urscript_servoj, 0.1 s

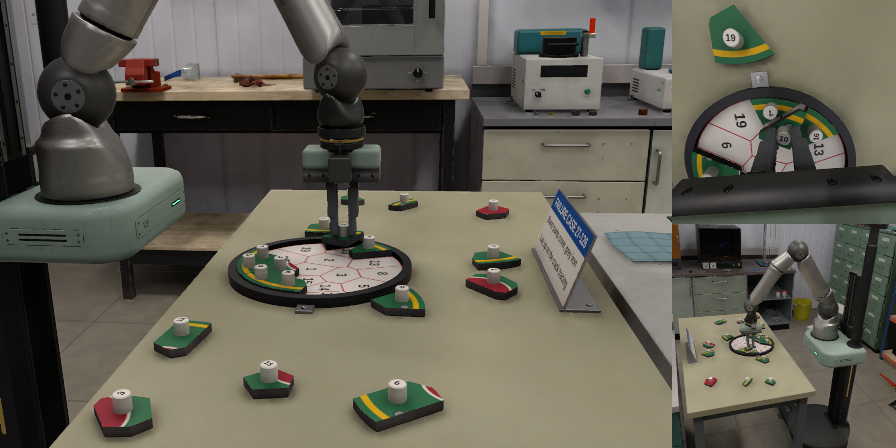R joints -12 29 -21 122 19 32 65, 462 -42 47, 0 0 -100, 100 3 0, 16. Torso joints 513. Base. Camera 599 -1070 354, -14 95 -28, 99 14 -2
servoj([-0.2139, 0.5091, -0.3654, 2.1321, 0.3353, 0.5501, 1.1431])
rq_move(218)
set_torso([0.513])
set_base([0.000, 0.000, 0.0000])

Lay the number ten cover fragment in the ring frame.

servoj([-0.2120, 0.5123, -0.3626, 2.1306, 0.3370, 0.5476, 1.1403])
rq_move(255)
